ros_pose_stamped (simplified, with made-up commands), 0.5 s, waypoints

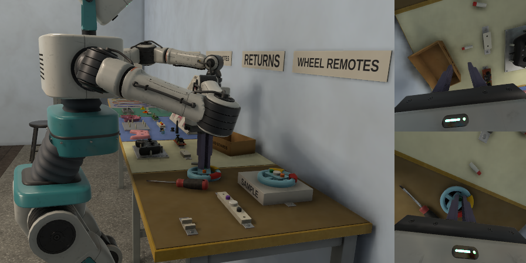R 387 -170 32, 0 0 -100, 100 6 0, 11. L 547 71 95, 0 0 -100, -96 27 0, 48. Base. Camera -132 -1104 379, 45 86 -22, 89 -46 4
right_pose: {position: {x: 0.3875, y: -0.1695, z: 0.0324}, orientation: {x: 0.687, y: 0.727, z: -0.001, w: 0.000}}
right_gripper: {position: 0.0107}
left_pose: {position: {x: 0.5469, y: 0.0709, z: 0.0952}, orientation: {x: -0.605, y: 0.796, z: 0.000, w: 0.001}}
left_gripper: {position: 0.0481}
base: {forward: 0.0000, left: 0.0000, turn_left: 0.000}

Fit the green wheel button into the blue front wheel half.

right_pose: {position: {x: 0.3875, y: -0.1695, z: 0.0344}, orientation: {x: 0.688, y: 0.726, z: 0.000, w: -0.001}}
right_gripper: {position: 0.0005}
left_pose: {position: {x: 0.5477, y: 0.0702, z: 0.0950}, orientation: {x: -0.602, y: 0.798, z: -0.001, w: -0.001}}
base: {forward: 0.0002, left: 0.0000, turn_left: 0.000}
